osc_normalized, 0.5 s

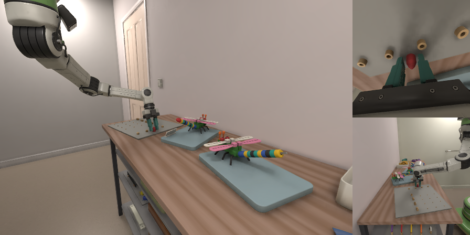R 808 -56 29, -8 -33 -94, 97 -25 0, 30. Base. Camera 153 -769 325, 75 61 -23, 63 -78 -1

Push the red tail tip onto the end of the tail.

[0.002, 0.000, -0.001, -0.012, -0.007, 0.000, 0.69, 0.000, 0.000, 0.000]
